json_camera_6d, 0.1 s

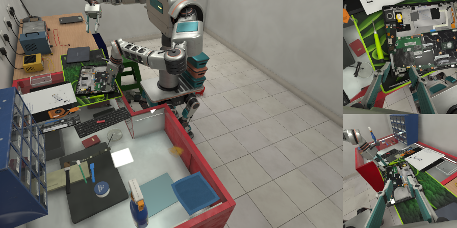R -515 -547 1373, 4 96 -29, -100 2 -6, 42. L -366 -173 1267, -37 64 67, 16 -67 73, 54. Camera 1595, 3 -73 -68
{"right": {"position": [-0.515, -0.547, 1.373], "rotation": [0.051, -0.293, -0.955, -0.998, 0.020, -0.060], "gripper": 0.042}, "left": {"position": [-0.366, -0.173, 1.267], "rotation": [-0.915, -0.377, -0.141, 0.163, -0.666, 0.728], "gripper": 0.054}}

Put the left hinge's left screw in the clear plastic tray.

{"right": {"position": [-0.515, -0.547, 1.373], "rotation": [0.051, -0.293, -0.955, -0.998, 0.019, -0.060], "gripper": 0.042}, "left": {"position": [-0.366, -0.173, 1.267], "rotation": [-0.915, -0.377, -0.141, 0.163, -0.667, 0.727], "gripper": 0.014}}
